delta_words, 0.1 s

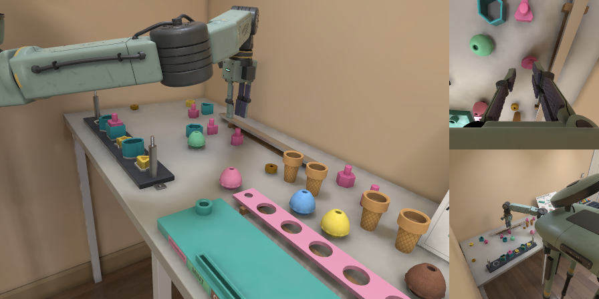R 49 265 876, -1 100 -1, 77 2 64, 32. Base. Camera 370, 2 41 91, 100 -6 0

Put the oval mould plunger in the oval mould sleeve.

R right 11 down 20 away 6 tipright 1 B500500500
